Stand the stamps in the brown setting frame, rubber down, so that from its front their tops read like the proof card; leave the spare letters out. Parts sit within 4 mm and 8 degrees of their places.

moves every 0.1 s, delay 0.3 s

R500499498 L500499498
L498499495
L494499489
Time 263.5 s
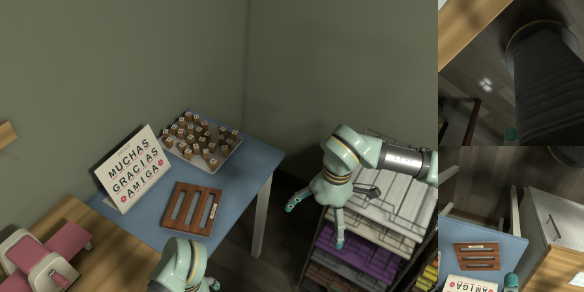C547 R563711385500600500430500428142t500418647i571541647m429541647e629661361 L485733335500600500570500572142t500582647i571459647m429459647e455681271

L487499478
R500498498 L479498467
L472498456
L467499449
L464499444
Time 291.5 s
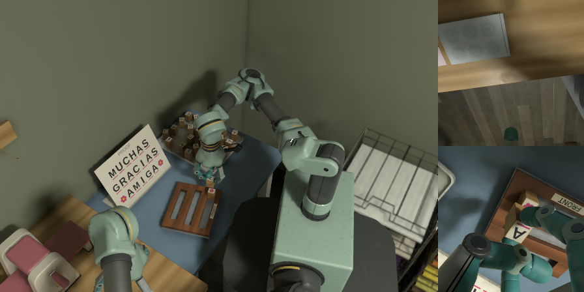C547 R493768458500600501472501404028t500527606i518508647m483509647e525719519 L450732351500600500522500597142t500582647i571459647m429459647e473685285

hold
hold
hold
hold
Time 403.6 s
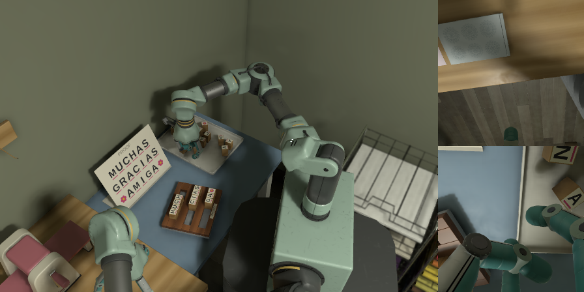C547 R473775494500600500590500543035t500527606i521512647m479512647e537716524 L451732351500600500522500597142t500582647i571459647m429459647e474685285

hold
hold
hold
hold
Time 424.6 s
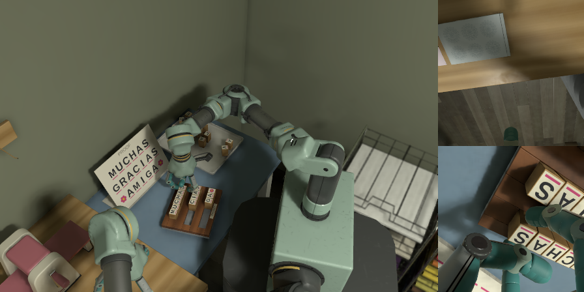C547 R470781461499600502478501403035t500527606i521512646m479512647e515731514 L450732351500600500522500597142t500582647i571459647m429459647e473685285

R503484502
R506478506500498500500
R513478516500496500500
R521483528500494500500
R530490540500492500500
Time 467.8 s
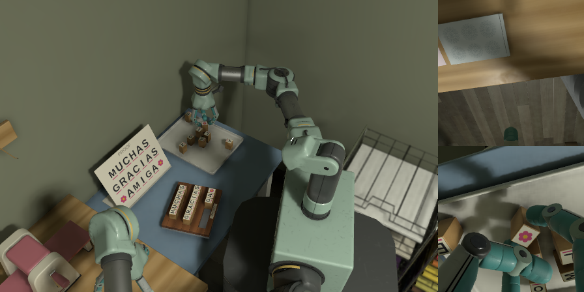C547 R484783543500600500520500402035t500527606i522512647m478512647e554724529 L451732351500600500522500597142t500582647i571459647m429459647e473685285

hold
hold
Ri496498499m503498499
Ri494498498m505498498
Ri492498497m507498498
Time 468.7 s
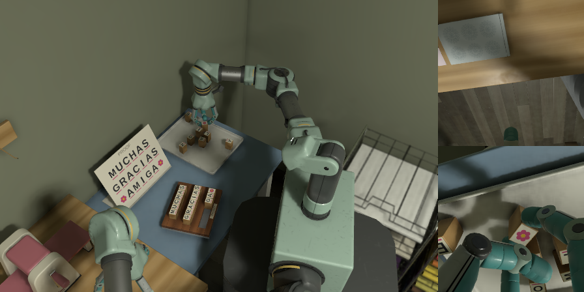C547 R484783543500600500520500402029t500527606i518509647m482509647e554724529 L451732351500600500522500597142t500582647i571459647m429459647e473685285

hold
hold
R500491498
R500483498
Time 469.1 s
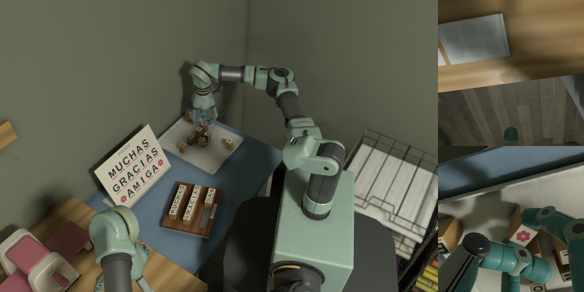C547 R484783543500600500520500402029t500527606i517510647m482510647e554724529 L451732351500600500522500597142t500582647i571459647m429459647e473685285

R500472498
R501465498500499500500
R501462492500495500500
R500464484500489500500
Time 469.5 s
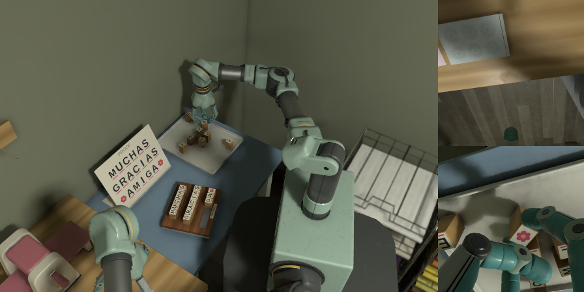C547 R484780543500600500520500402029t500527606i517510647m482510647e554724529 L451732351500600500522500597142t500582647i571459647m429459647e473685285

R499473468500479500500
R499483452500470500500
R499492437500460500500e498494499
R499496426500453500500
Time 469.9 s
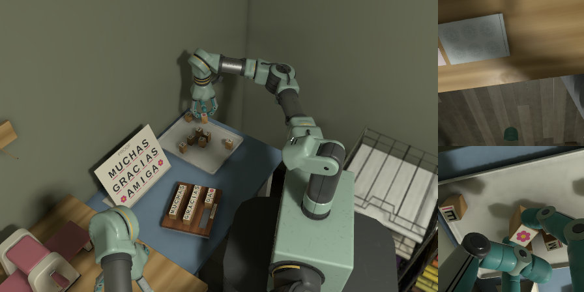C547 R484769540500600500527500404029t500527606i517510647m482510647e553720528 L451732351500600500522500597142t500582647i571459647m429459647e473685285

R499498420500449500500
R499498416500447500500
R500498415500446500500
R501498413499446500500
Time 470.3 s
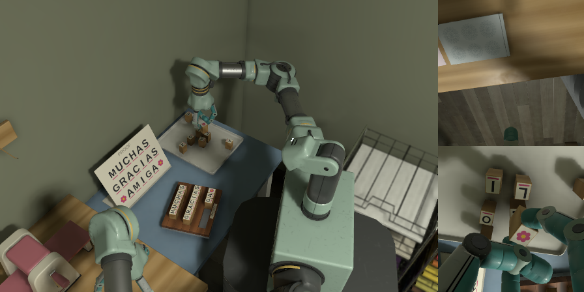C547 R483767520500600500566500425029t500527606i517510647m482510647e553718528 L451732351500600500522500597142t500582647i571459647m429459647e473685285

R502499414499446499500
R503499413499446499500
R503499414499446500500
R504499414499446500500e441488473
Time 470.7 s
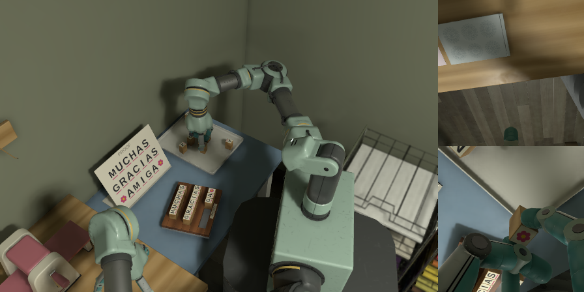C547 R483766492500600501597500476029t500527606i517510647m482510647e545716527 L450732351500600500522500597142t500582647i571459647m429459647e473685285

R505500414499446500500e437489467
R506501415500446500500
R506503418499448500500
R506504422499450500500
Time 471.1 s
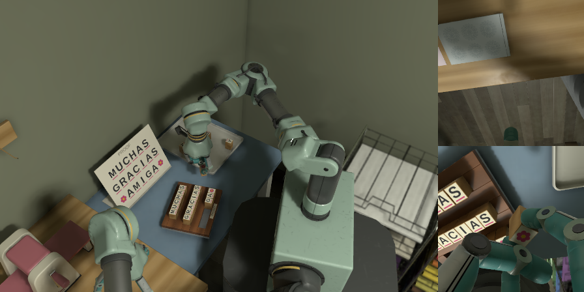C547 R483767465500600501593500537029t500527606i517510647m482510647e529714521 L450732351500600500522500597142t500582647i571459647m429459647e473685285

R506505430499455499500
R506505439499461500500
R505504453499470500500
R504503467499478500500
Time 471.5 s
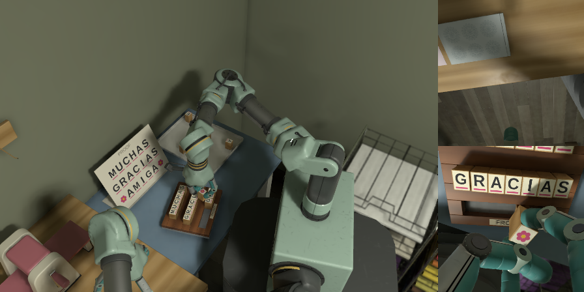C547 R485768438500600501557500582029t500527606i517510647m482510647e507710507 L450732351500600500522500597142t500582647i571459647m429459647e473685285

R503501482
R502500492
hold
hold
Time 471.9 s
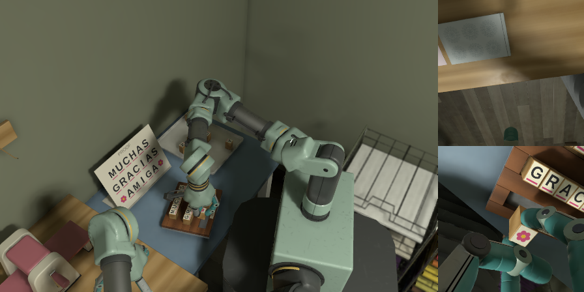C547 R486769423500600500526500597029t500527606i517510647m482510647e494709493 L450733350500600500522500597142t500582647i571459647m429459647e473685285

hold
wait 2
R501499502
hold
hold
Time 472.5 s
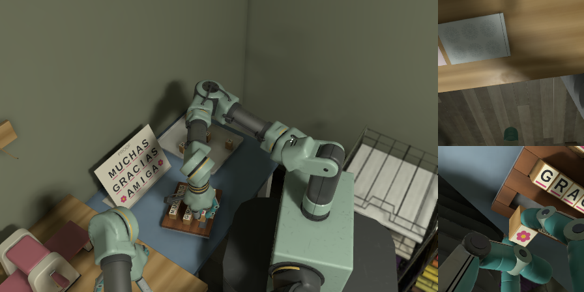C547 R486770421500600500524500597029t500527606i517510647m482510647e493709491 L450732350500600500522500597142t500582647i571459647m429459647e473685285

R502499501
hold
hold
hold
R500501500501499498500
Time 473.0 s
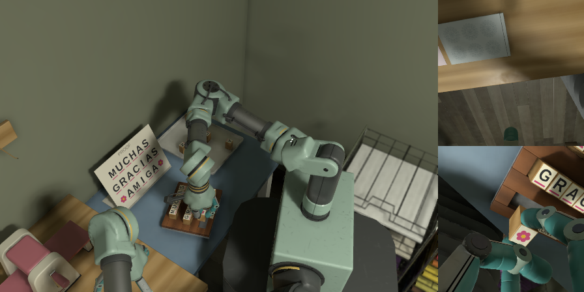C547 R486770422500600500524500597029t500527606i517510647m482510647e493710491 L450732350500600500522500597142t500582647i571459647m429459647e473685285

R500504500501499497500
R500510500
R500514500
R500519500
R501521499
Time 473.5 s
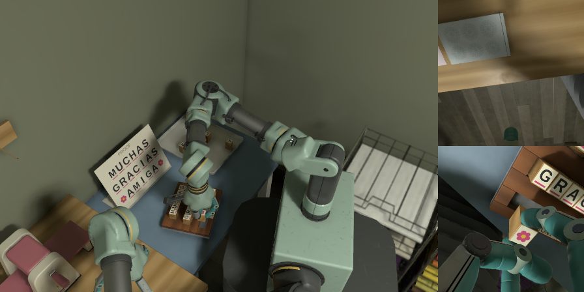C547 R486771422502600501523499597029t500527606i517510647m482510647e493710491 L450732350500600500522500597142t500582647i571459647m429459647e473685285

R501519499
R501516498
R501511499
R501508499
